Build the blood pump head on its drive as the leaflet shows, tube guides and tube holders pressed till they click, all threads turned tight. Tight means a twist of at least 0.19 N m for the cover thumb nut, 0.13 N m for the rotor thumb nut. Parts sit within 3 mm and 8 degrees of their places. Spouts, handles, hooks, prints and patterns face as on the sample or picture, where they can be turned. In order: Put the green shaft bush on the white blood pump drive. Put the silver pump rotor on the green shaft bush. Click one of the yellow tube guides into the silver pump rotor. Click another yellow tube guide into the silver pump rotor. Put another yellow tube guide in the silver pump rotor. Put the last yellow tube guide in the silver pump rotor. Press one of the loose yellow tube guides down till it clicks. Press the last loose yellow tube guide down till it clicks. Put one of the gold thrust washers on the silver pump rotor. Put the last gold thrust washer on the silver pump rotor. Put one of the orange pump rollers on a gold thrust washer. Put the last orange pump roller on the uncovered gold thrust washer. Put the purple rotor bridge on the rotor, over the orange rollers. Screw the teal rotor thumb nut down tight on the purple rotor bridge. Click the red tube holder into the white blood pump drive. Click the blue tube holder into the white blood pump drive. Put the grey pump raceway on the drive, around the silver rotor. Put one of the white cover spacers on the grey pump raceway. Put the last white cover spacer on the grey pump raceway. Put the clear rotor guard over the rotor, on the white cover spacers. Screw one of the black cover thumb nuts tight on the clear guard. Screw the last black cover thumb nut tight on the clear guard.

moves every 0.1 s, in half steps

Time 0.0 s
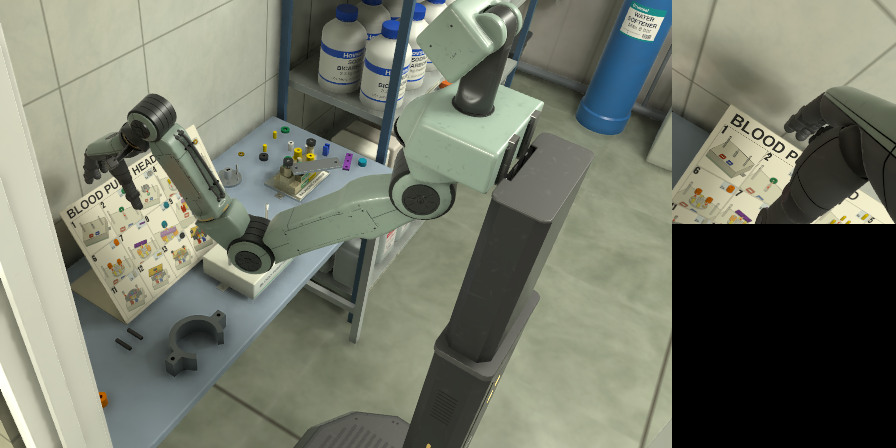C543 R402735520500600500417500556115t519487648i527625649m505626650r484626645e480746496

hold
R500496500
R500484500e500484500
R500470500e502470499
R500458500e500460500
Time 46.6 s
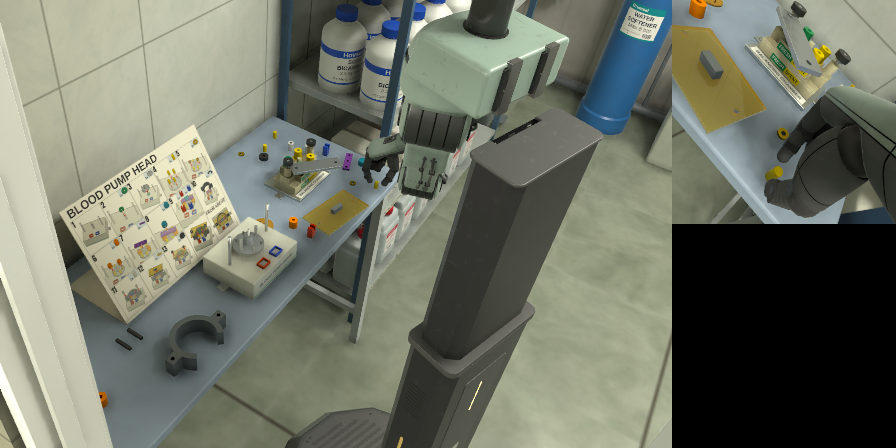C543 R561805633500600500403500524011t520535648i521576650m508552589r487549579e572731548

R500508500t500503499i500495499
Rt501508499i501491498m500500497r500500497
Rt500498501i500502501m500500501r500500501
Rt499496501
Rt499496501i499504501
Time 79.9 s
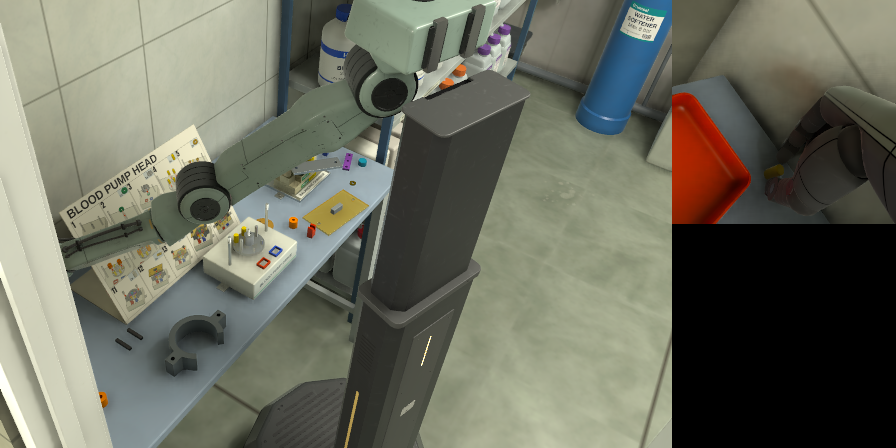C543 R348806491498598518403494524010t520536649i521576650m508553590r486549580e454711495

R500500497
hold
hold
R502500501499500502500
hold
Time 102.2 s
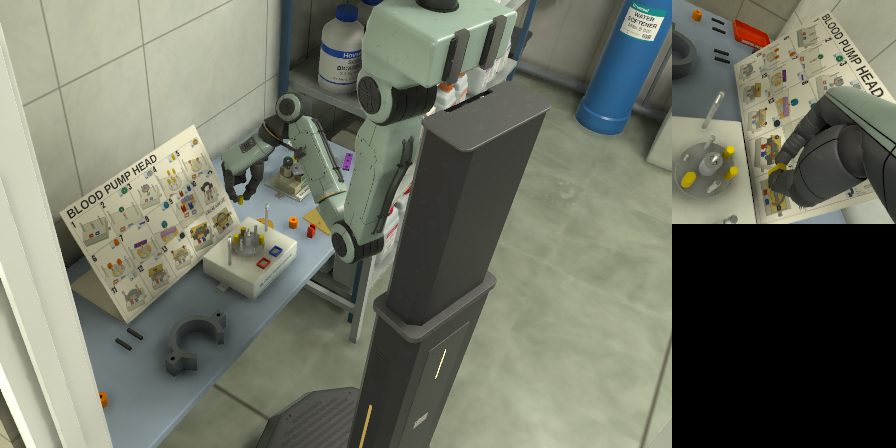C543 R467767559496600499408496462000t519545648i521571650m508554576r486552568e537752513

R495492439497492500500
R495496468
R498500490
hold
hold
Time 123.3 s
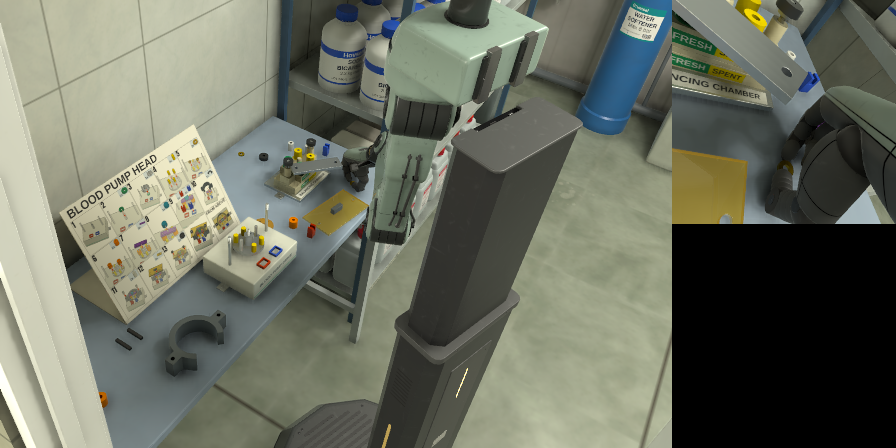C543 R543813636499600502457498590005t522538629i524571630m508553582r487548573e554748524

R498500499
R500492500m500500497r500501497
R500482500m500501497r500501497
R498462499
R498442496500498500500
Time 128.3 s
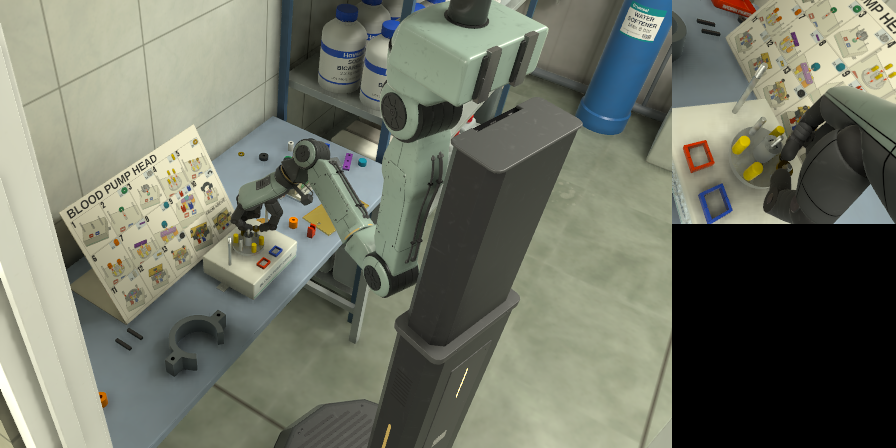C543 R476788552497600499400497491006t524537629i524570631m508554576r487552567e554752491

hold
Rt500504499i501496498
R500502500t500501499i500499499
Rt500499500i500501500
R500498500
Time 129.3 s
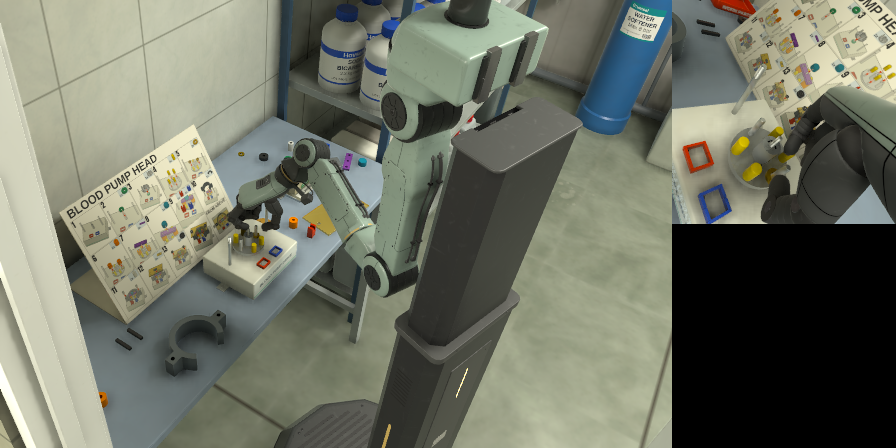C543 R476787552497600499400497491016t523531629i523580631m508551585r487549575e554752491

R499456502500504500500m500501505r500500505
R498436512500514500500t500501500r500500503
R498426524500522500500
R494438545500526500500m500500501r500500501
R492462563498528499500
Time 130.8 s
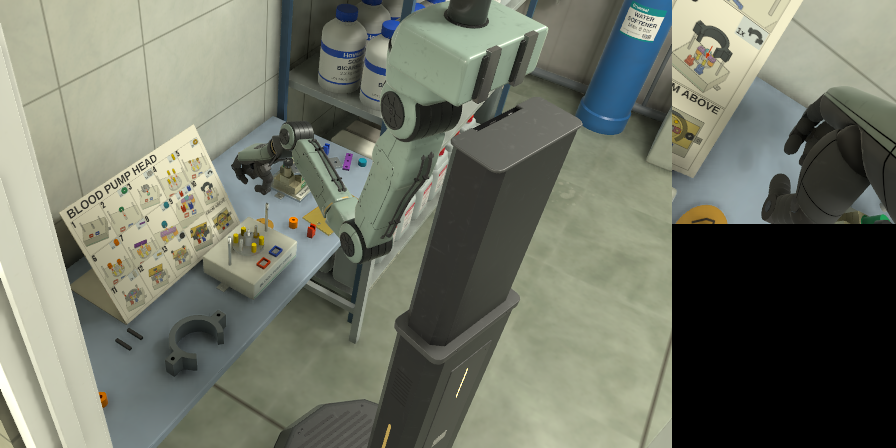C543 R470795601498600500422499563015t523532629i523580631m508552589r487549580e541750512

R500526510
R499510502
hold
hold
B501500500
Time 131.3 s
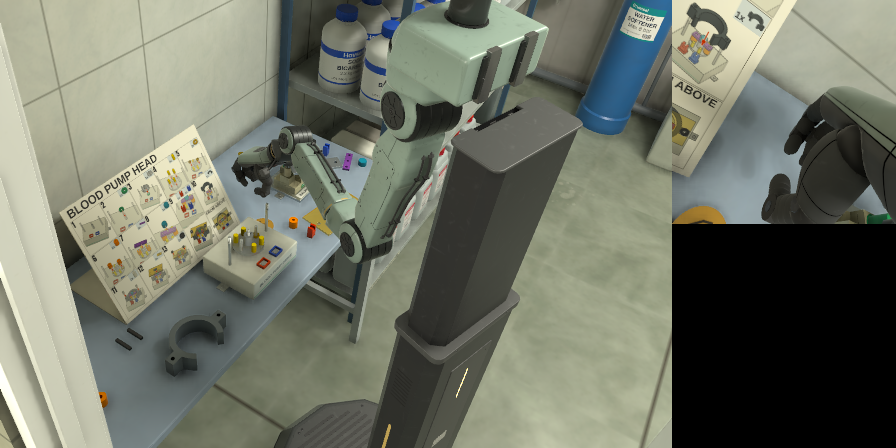C543 R470797602498600501423498563015t523532629i523580631m508552589r487549580e541750512

B508500500
B519500500
R497502503500502500500 B526500500
B523500500
B511500500
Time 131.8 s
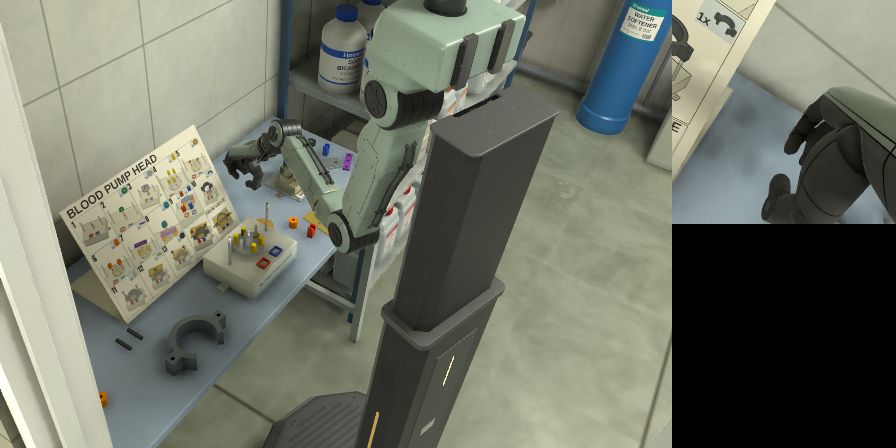C543 R463797609498600501423498564015t523532629i523580631m508552589r487549580e535750519

hold
hold
hold
hold
hold
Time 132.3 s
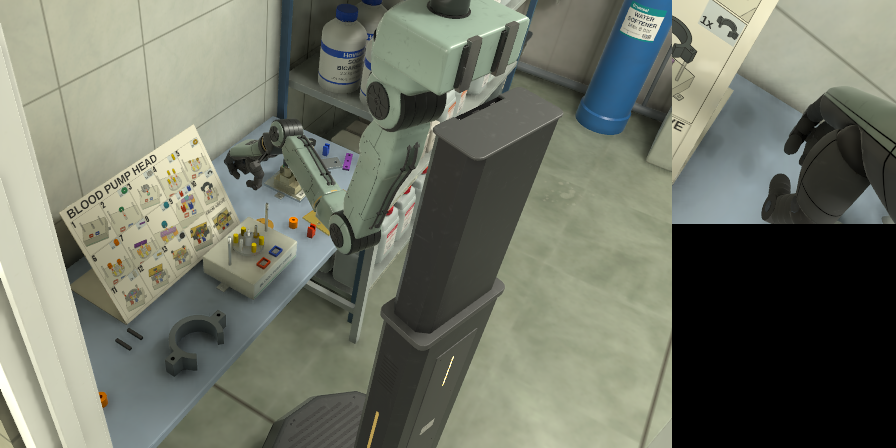C543 R463797609498600501423498564015t523532629i523580631m508552589r487549580e535750519

hold
hold
hold
hold
R495498525500506500500t500499500i500501500
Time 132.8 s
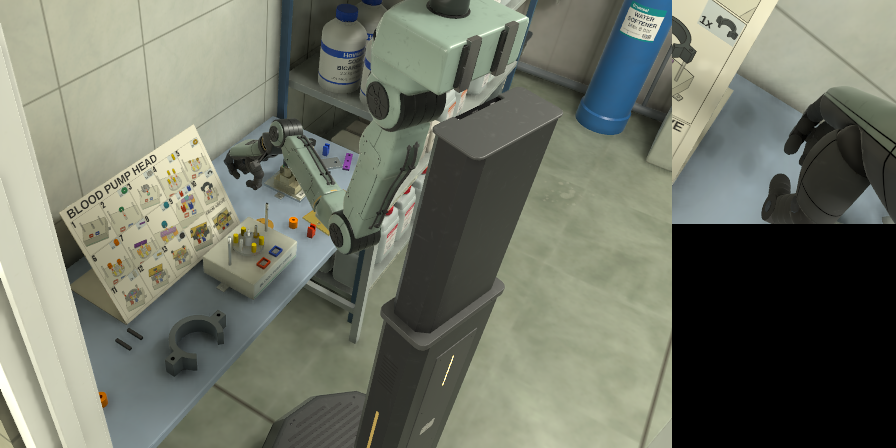C543 R463797609498600501424498564015t523532629i523580631m508552589r487549580e535750519

R493494549500514500500
R494492565500524500500
R492492573500532500500
R491492578500536500500
R489494579501536498500
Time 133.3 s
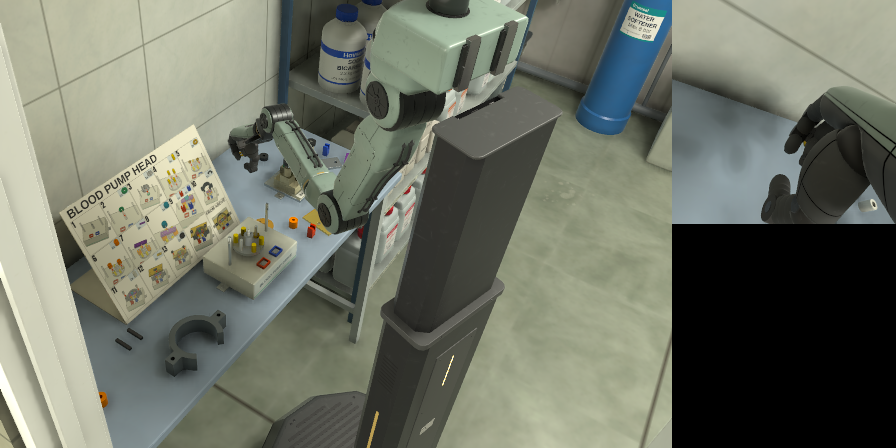C543 R461795629498600501444498583017t522531629i523581631m508552589r487549580e528747531

R489498579501536498500
R489500579501536498500
R491504578503536500500
R492510576503536500500
R493522569501534498500
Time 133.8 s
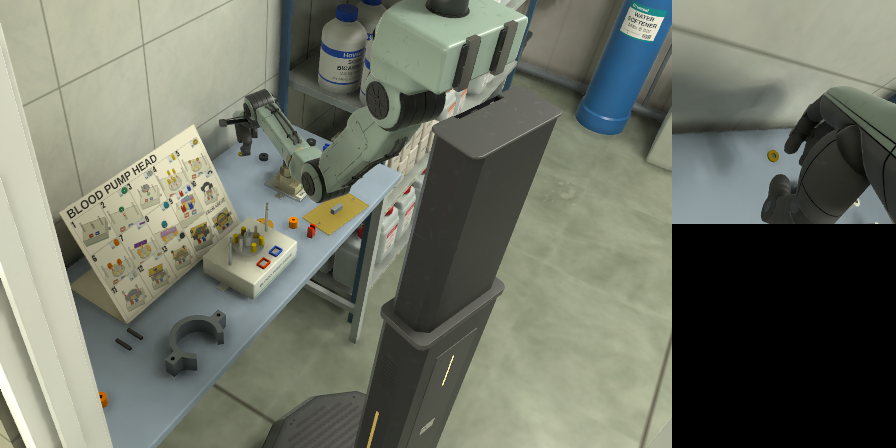C543 R459796651499600501475499597017t522531629i523581631m508552589r487549580e517738547

R492530560501532498500
R494538542503524500500
R497544523503514500500
R499534507
R499514502
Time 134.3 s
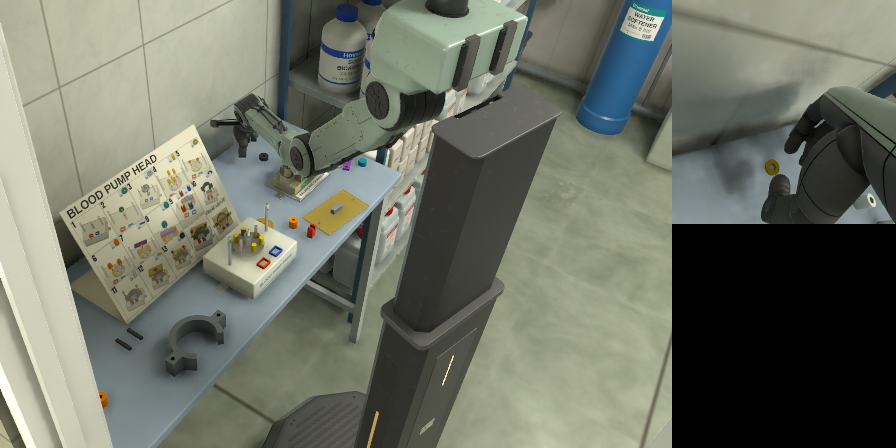C543 R457806659500600502490498599017t522531629i523581631m508552589r487549580e510728558

hold
hold
R500502500
R496508505
R493516512
R493522512
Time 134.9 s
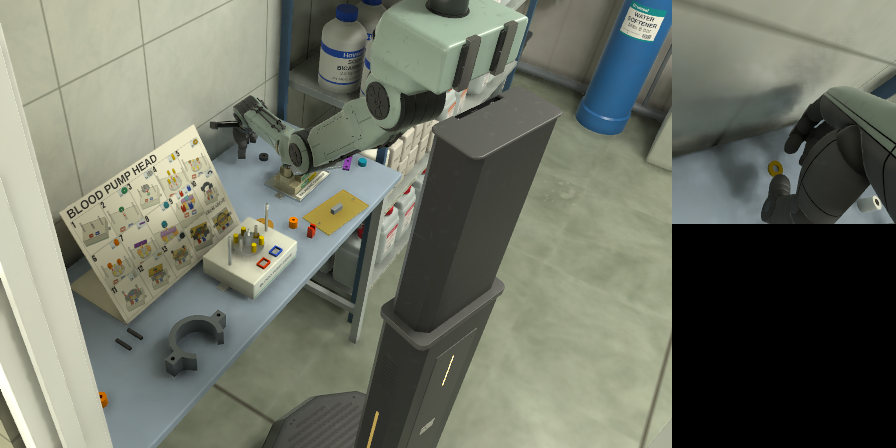C543 R457808660500600502490498599017t522531629i523581631m508552589r487549580e508726560

R496526507
R499522502502500501500
R500516500
R501510498
hold
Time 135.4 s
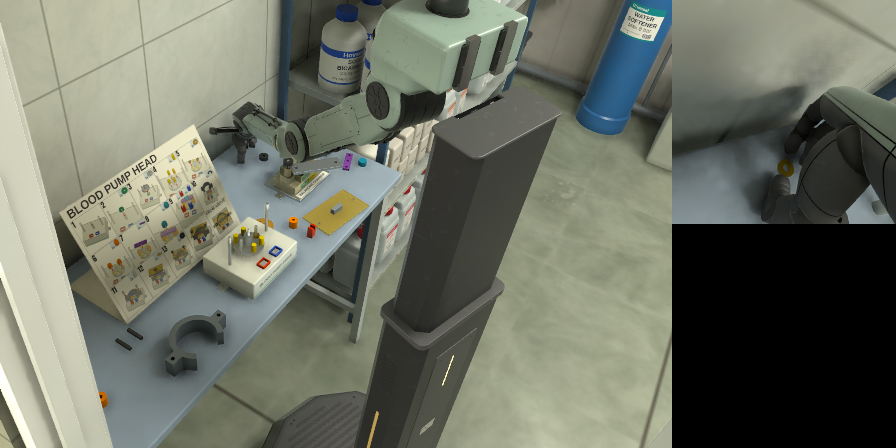C543 R456813661499600502490497599017t522531629i523581631m508552589r487549580e506722564

hold
Rt500504500i500496500
R500504500t500505500i500495500
Ri500495500
R500506500i501495500
Ri501495500
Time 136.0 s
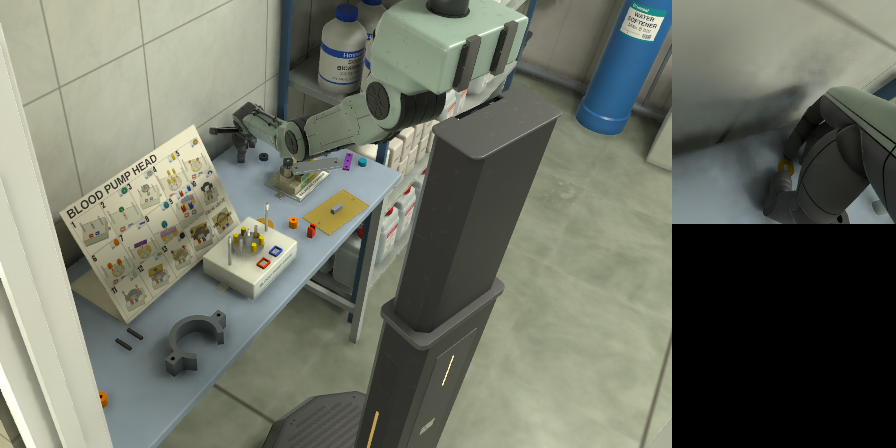C543 R456813661499600503490497599009t522536628i524576630m508552589r487549580e506721564

Rt500501500
Rt500502500i500496500
Rt500503501i500496501
Rt500503501i500496501
Rt500501499i500499499
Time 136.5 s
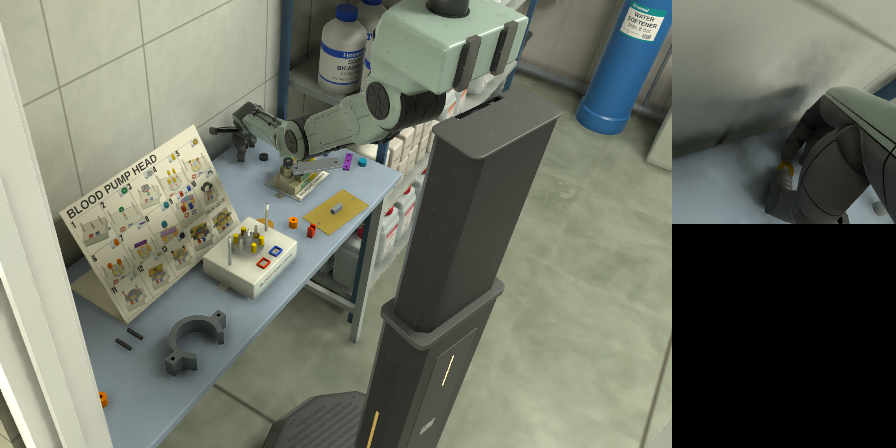C543 R456813662499600503490497599005t522537629i524571631m508552589r487549580e506721564

Rt500503498i500498498m500500497r500500497
Rt501504497i501496497m500500496r500500496
Ri501496498
Rt501505498i501495498m500500496r500500497
Rm500500496r500500497
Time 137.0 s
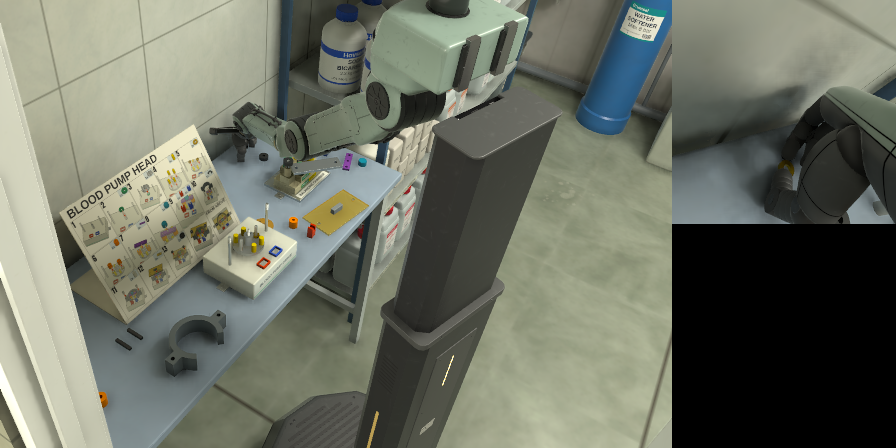C543 R456813661499600503490497599005t523538628i524571630m508553585r487549575e506721564

R500504497
Rt500505499m500500496r500501497
hold
R501502498m500500496r500501497
R501500498
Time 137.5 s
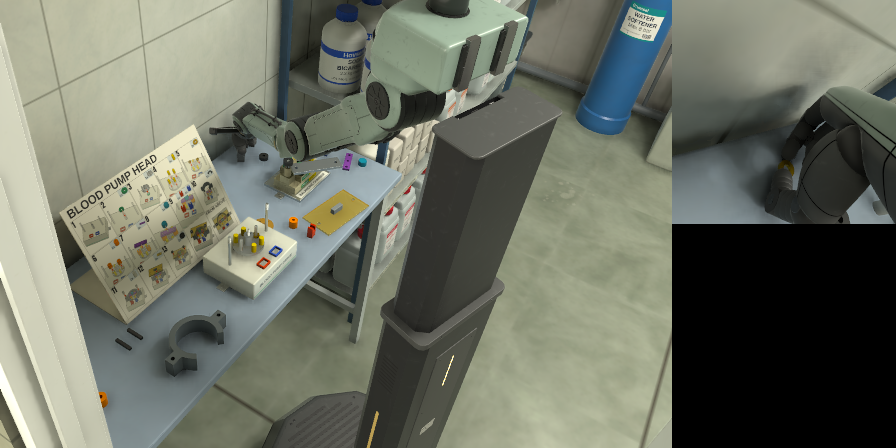C543 R456813661499600503490497599005t522538628i524571630m508553580r487550571e506722564

R501494498m500501497r500501497
R500484500
R504476495
R511470486500498500500
R518468478500494500500
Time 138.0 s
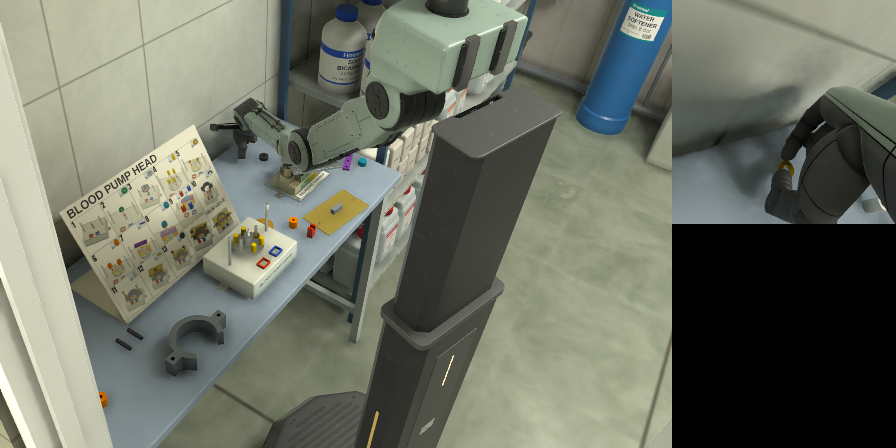C543 R457808660499600502490498599006t522538629i524571630m508554576r487551568e509727559

R521468468500490500500
R525472461500488500500
R526472456498488499500
R523470447498486499500
R522468435500482500500
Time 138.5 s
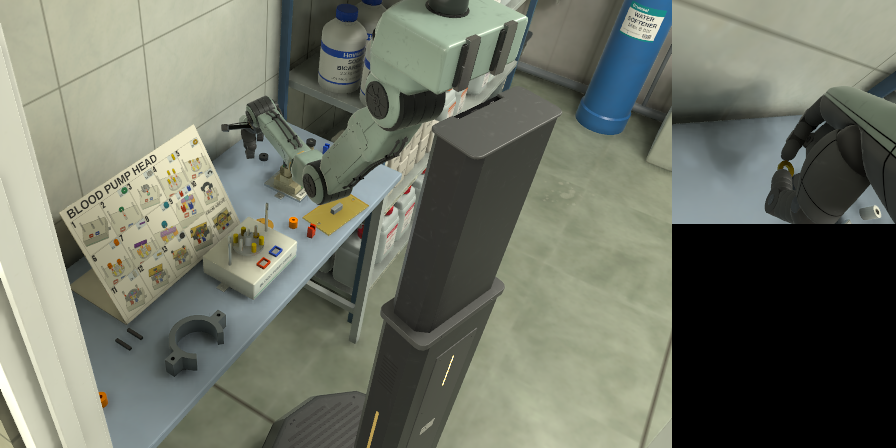C543 R463800648499600503478497598006t522538629i524571630m508554576r487551568e519740544

R517466426500480500500
R508462418497478500500
R496462414497478500500
R482464415498478499500
R468468416498478499500
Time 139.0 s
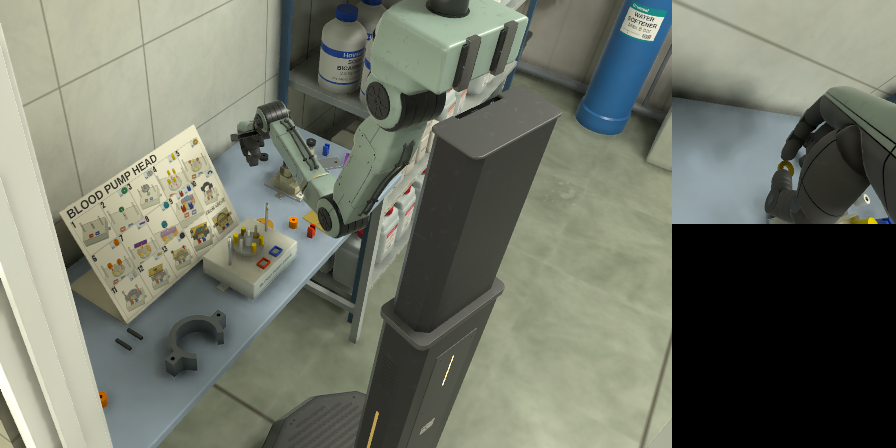C543 R464789625499600503459497591006t522538629i524571630m508554576r487551568e528748527

R458470422497478500500
R455476435497482500500
R460482454498488499500
R472490472
hold
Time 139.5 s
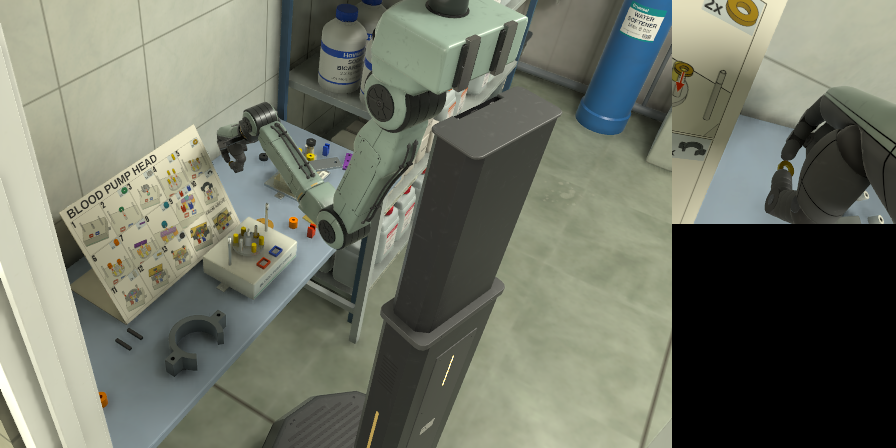C543 R454783610499600503447497585006t522538629i524571630m508554576r487551568e528749522

hold
R500500500499500502500
hold
B497500500
B487500500
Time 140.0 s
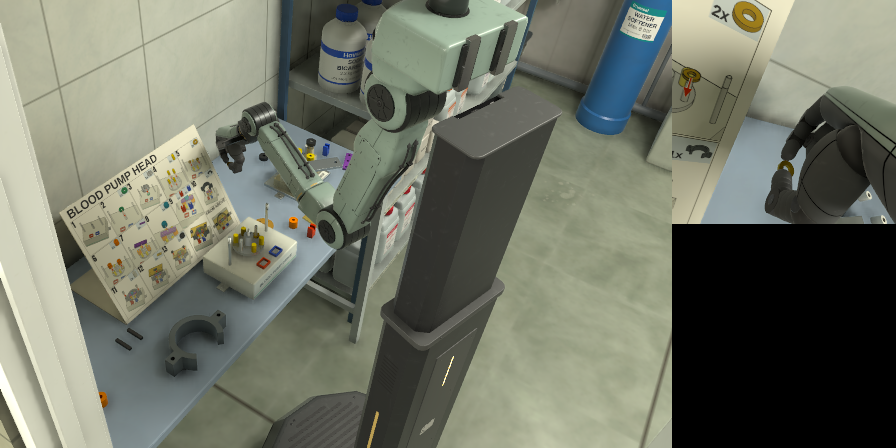C543 R454783609499600502447498585006t522538629i524571630m508554576r487551568e528749521

B473500500
B461500500
B456500500
B459500500
B469500500
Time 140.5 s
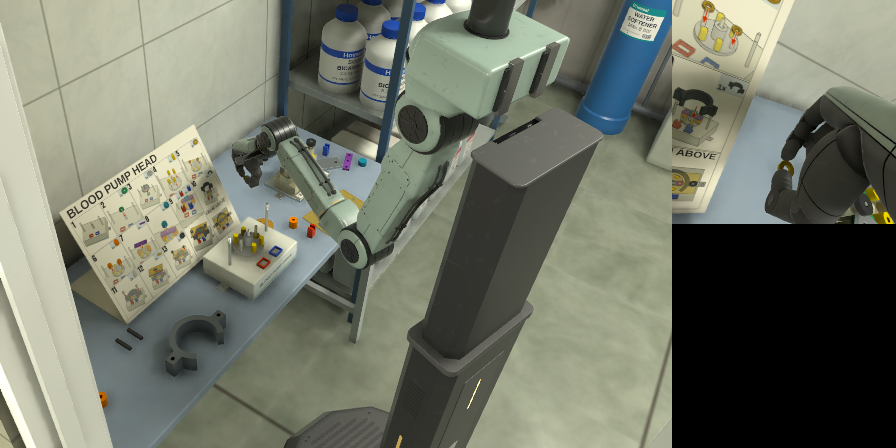C543 R468782593498600502447497585006t522538629i524571630m508554576r487551568e541749506

B482500500
R494506508
hold
hold
hold
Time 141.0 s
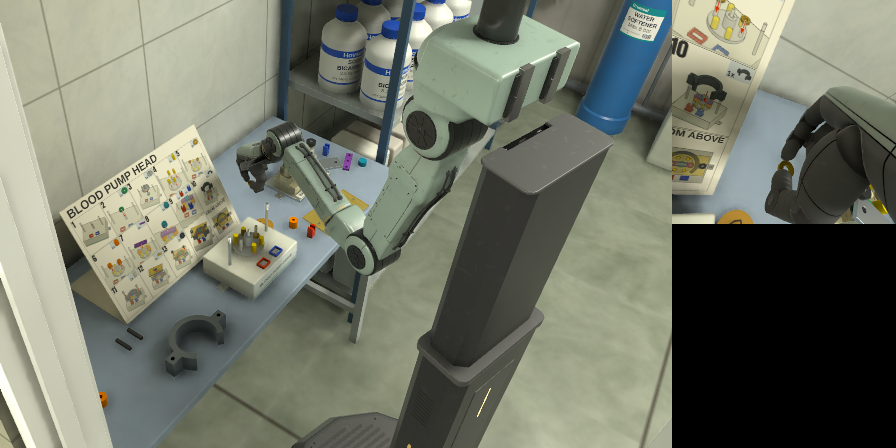C543 R470783591499600502447498585006t522538629i524571630m508554576r487551568e544749503

hold
hold
hold
Rt500506497i500496499r500501499
hold
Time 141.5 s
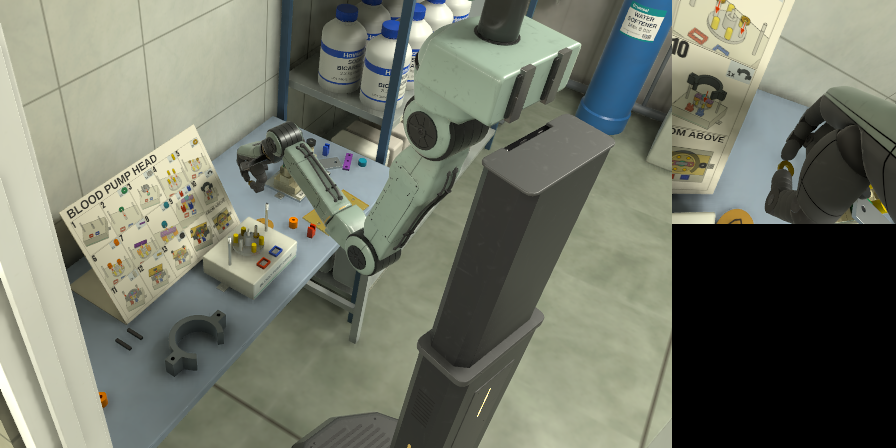C543 R470783591498600502447498585006t522538629i524571630m508554576r487551568e544749503

hold
R501480493500498500500
R498460483500494500500
R497452459500488500500
R498452433500482500500
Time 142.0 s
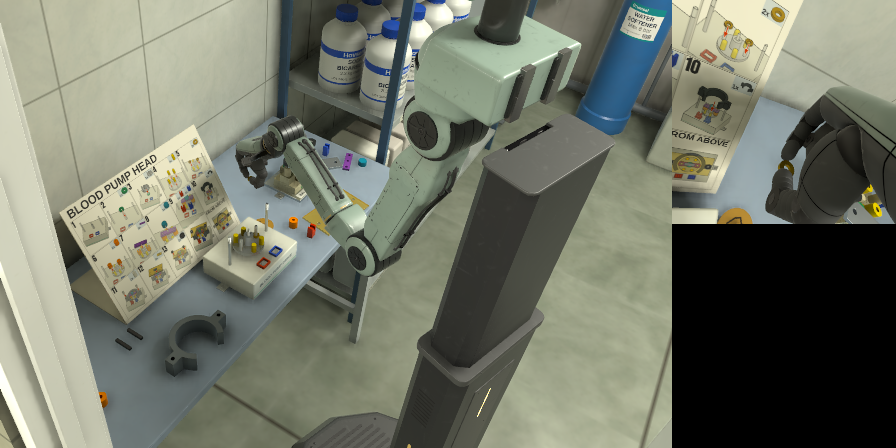C543 R470776586498600502443497582005t522538628i524571631m508554576r487552567e545749502

R499460413500476500500
R498472405498476499500
R496484401498476499500
R496496401497476500500
R496508401497476500500
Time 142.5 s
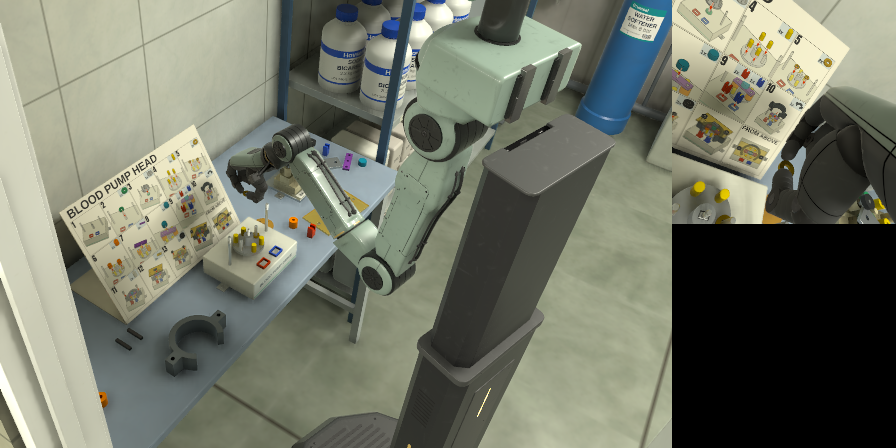C543 R469769563498600502428497569005t522538628i524571631m508554576r487552567e553752491

R498520402497476500500
R497536412497476500500t501505498i501494497
R497548428500480500500
R498550455499488502500
R500546482497494500500
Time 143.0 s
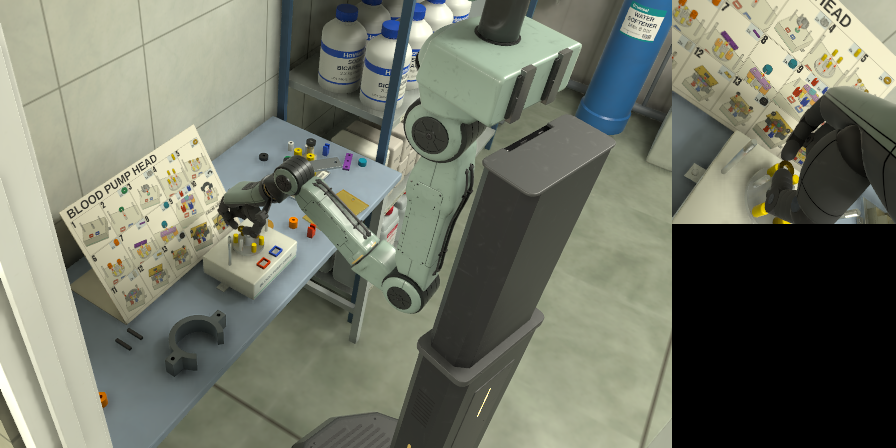C543 R468779539497600502415497552005t522538628i524571631m508554576r487552567e564752481

R501528496
hold
R500500500
hold
hold
R499502502
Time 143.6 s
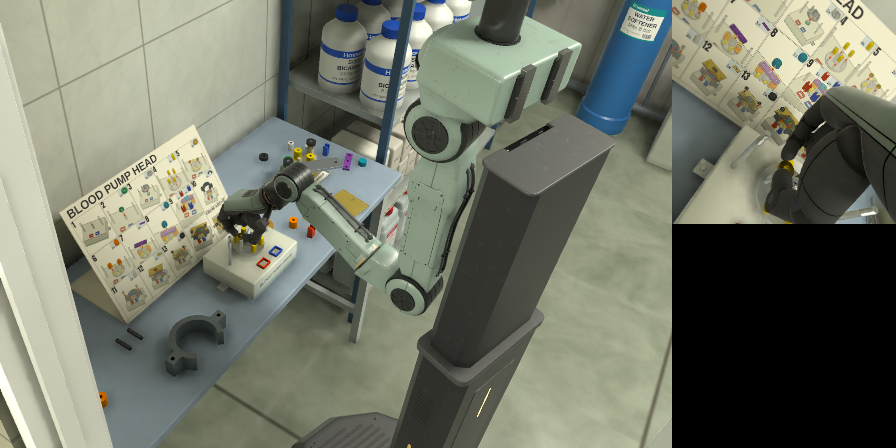C543 R468782539498600501414498552005t522538628i524571631m508554576r487552567e566752480

R497504503500498500500
R499506502
R500508500
R500510500
R500510500
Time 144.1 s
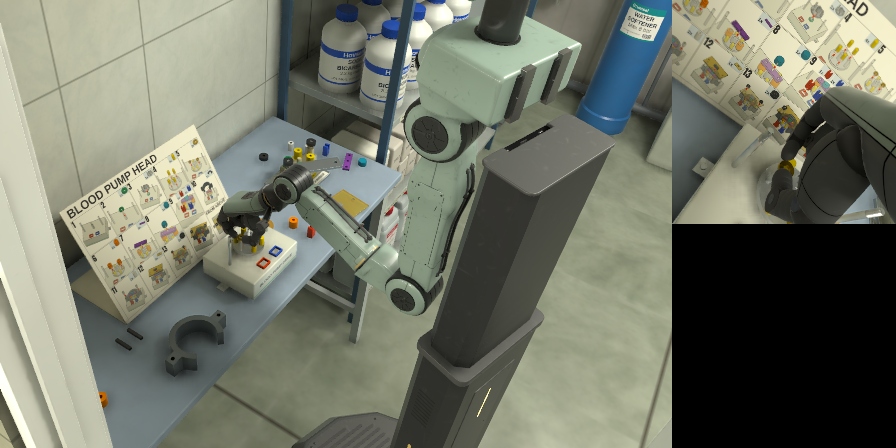C543 R468784539498600501414498551005t522538628i524571631m508554576r487552567e566752480

R500510500
R500510500
hold
hold
hold
R500504500
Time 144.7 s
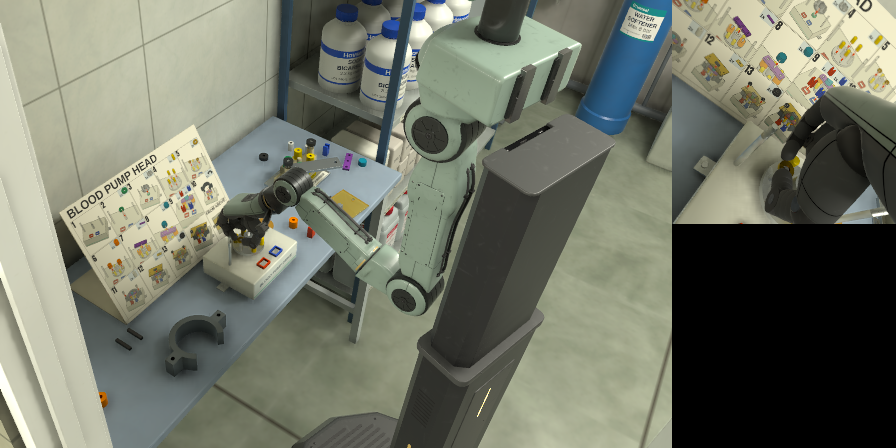C543 R468786539498600501414497551005t522538628i524571631m508554576r487552567e566752480

R500508500
R500510500
R500510500
R500510500
R500510500
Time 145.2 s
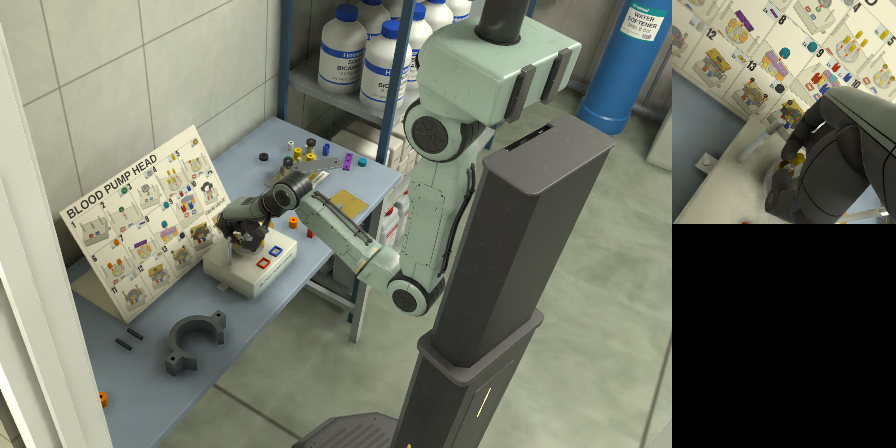C543 R468789539498600501414498551005t522538628i524571631m508554576r487552567e566752480

Rt500504498
hold
hold
Rt500503499i501497498
R500502500t500501500i500501500
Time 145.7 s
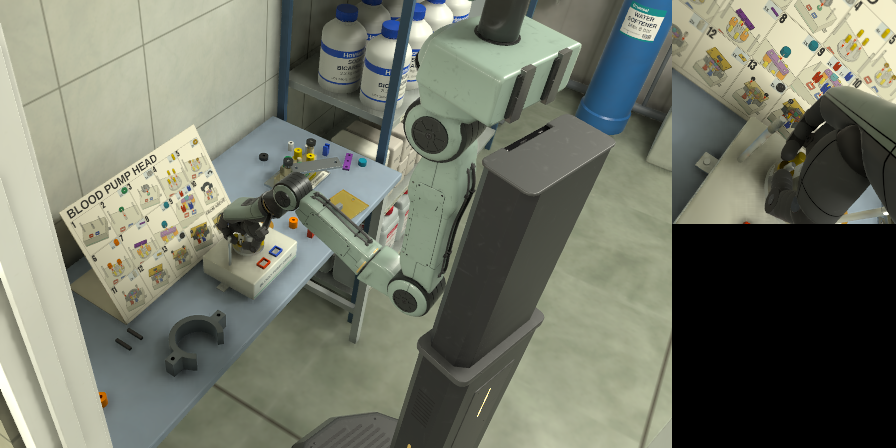C543 R468789539498600501414497551006t522537629i524571631m508554576r487552567e567752479

Rt500499500
R500498500i499502500
Rt500498500i499503500m500500502r500499502
R500498500t500495500i499507500m500499507r500498506
R500498500t500494501i499507500m500500507
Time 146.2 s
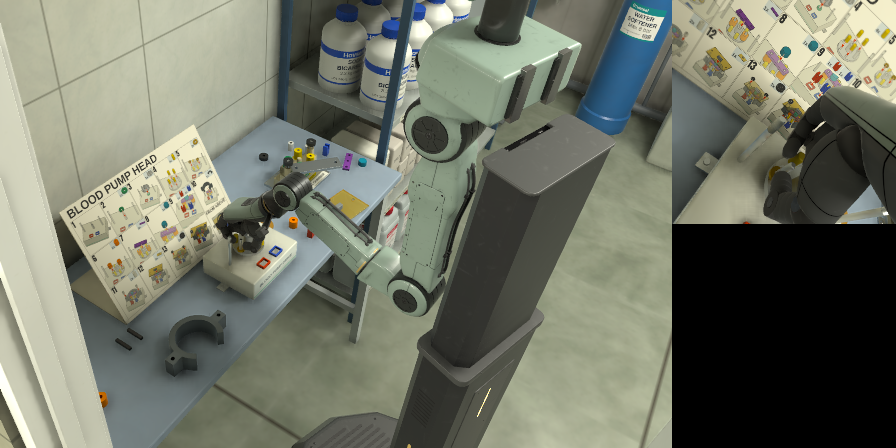C543 R468789539498600501414498551012t522534628i523577631m508553581r487550571e567752479

R500494500t500497500m500500507r500499507
R500480500m500500507r500499506
R500466500r500499506
R500460500
R500462500m500500501
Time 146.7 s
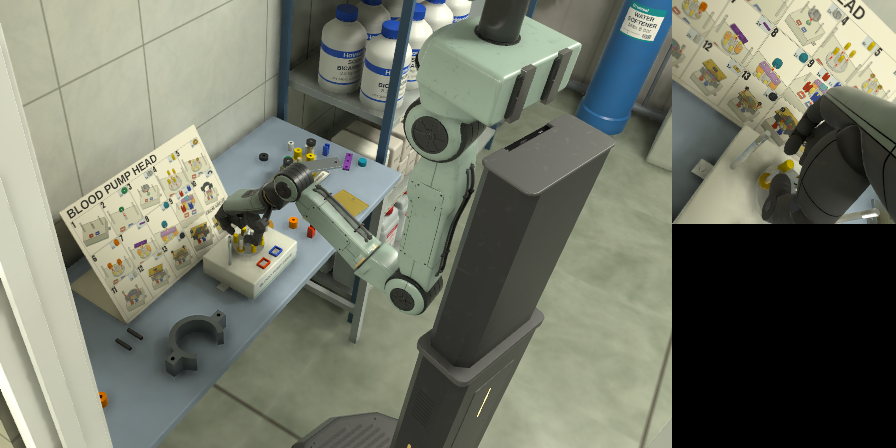C543 R468783539497600501414497551015t522532629i523580631m508553589r487549579e565752480

R500478500m500500501
R500494500500500500500
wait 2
Rt500499501i500502502
Rt501492510i498510511
Rt501480519i496527519
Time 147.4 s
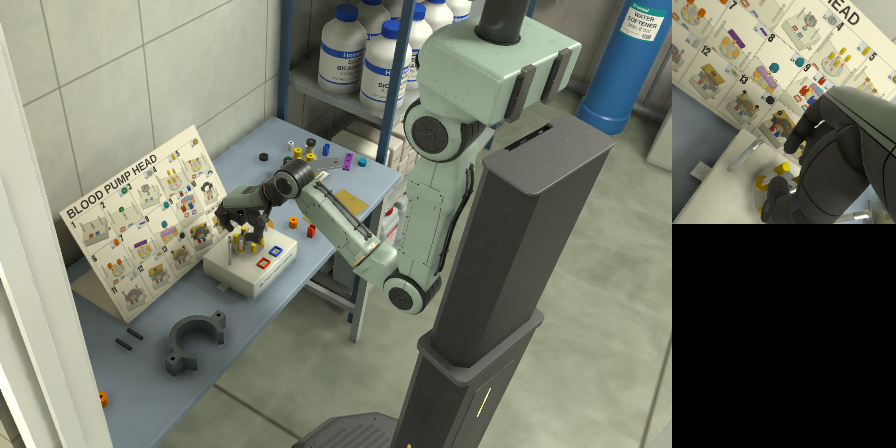C543 R468780539497600501414497551024t523527635i521588640m508553590r487549580e565752481

Rt501464517i497535514
Rt500468509i499529505
Rt497478501
Ri501507499
Rt497495499
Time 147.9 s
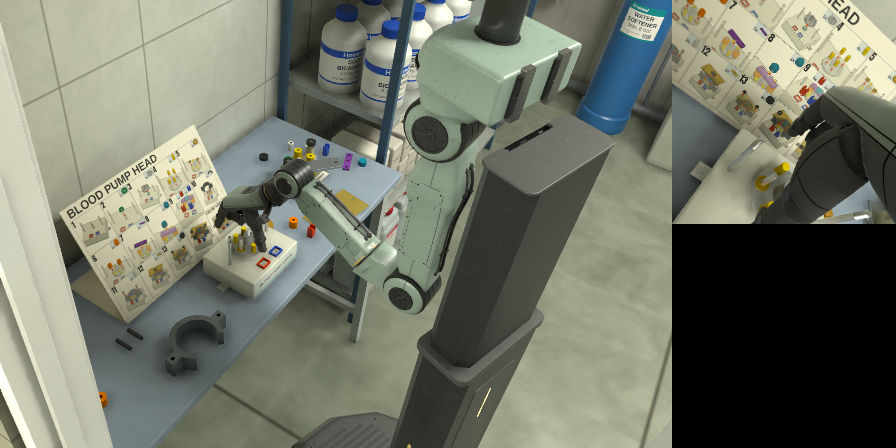C543 R468780539497600501414497551080t521489648i520624649m508553590r487549580e565752481

hold
hold
hold
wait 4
R502478501500502500500t500504501i500492501
R505456507500504500500t500508501i500489501
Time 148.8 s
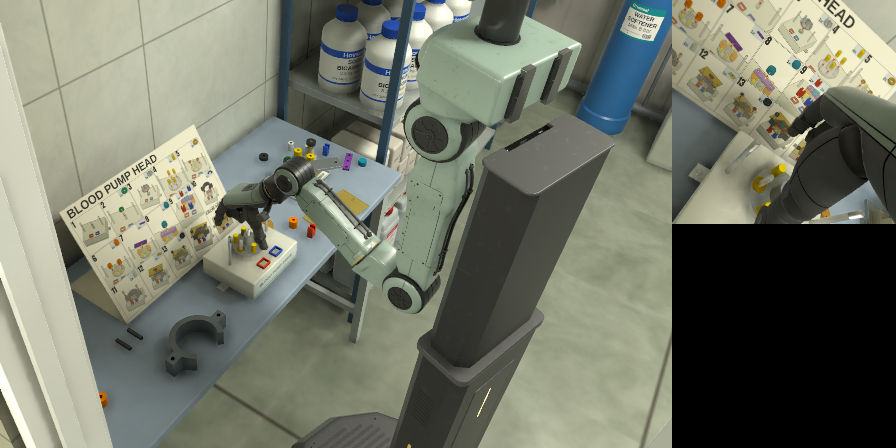C543 R468776539497600501414497552078t520489648i520620649m508553590r487549580e564752481

R515440520500510500500t500510501i499487501
R525434536498516499500t500510500i499489500
R536442553498520499500t500507500i500490500
R548458568500522497500t500505498i500490500
R553478577500522497500t500504498i500490500
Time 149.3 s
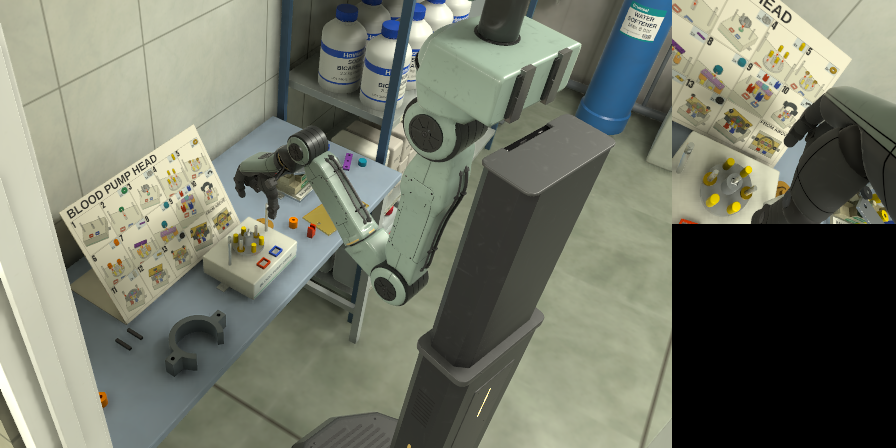C543 R478762553498600501425498566056t520502649i519602650m508553590r487549580e558752486

R556498580498522499500t500507500i500489501
R556518580500522497500t500509500i500489500
R555532579501522498500t500510500i500489500
R551548573501522498500t500511500i500494500
R548560565501522498500t500511500i500495500
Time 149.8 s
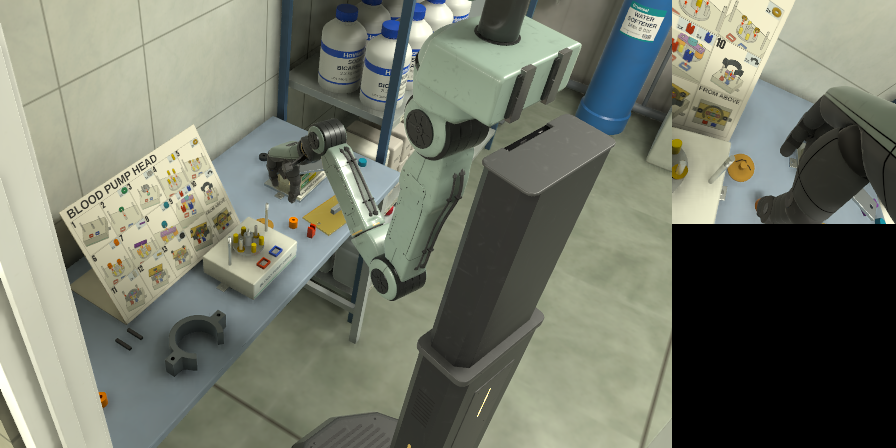C543 R493770574498600500440499580035t520517649i520587650m508553589r487549580e557752489

R540572556501522498500t500511500i500496500
R533582545501522498500t500511500
R525590533501522498500t500501500i500495499
R515590523501518498500t500498500i500499500
R508574512501512498500t500501500
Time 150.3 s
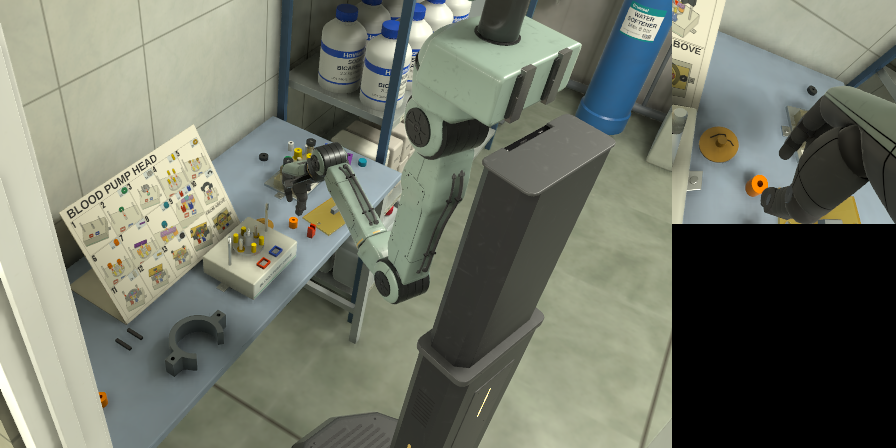C543 R500793584500600499456501590025t519524649i520583650m508553589r487549580e559752487

R503554503t500501500
R501530498t500506499i500495499m500500499r500500499
R501510498t500501500i500499500m500500501r500499500
Rm500500501r500500501
Rt500503500i500497500m500500499r500500499
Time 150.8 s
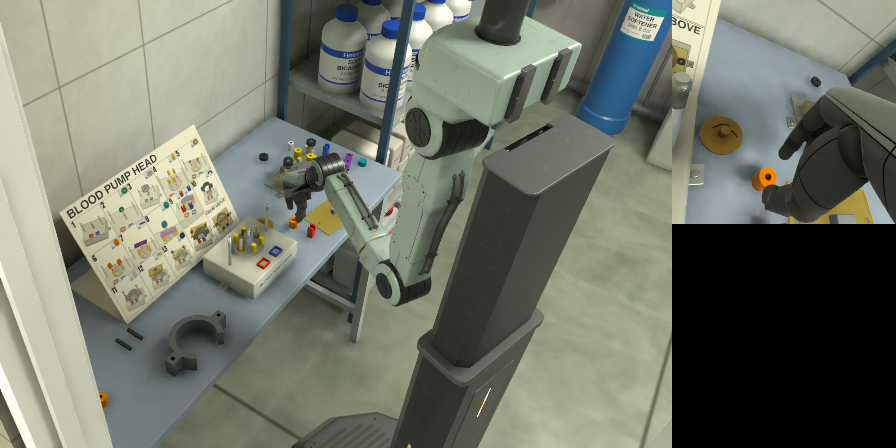C543 R500798584500600500457500590021t519527648i520582650m508552590r487548580e560752485

R498502499t500502500i500501500m499500500r500501500
R498510499m499500500
R501520498m500500501r500500501
R501526498
R501526498
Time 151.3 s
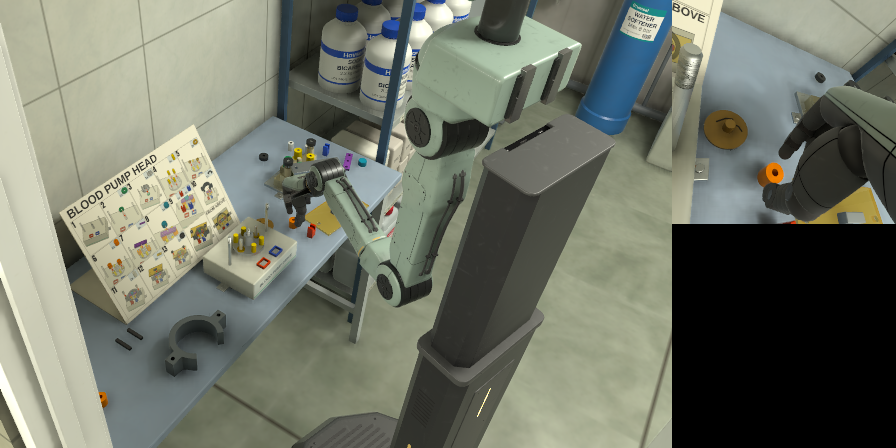C543 R500803584500600500457500590020t520529648i520583650m508552590r487549580e560752485

R500522500
R500516500
R500508500
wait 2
R500500500t500501500i500498500
Rt500505500i500495500
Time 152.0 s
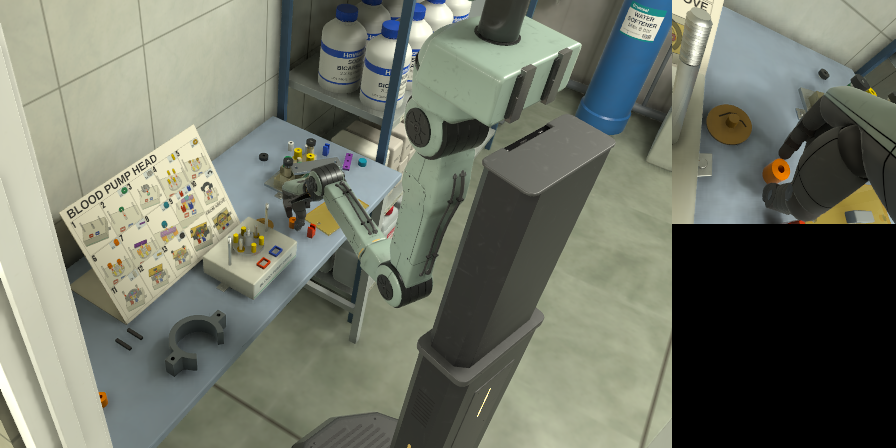C543 R500805584500600500457500590019t520529648i520583650m508552590r487549580e561752484

hold
Ri500495500
Rt500503500i501495500
Rt500503500i501495500
Rt500504500i501495500
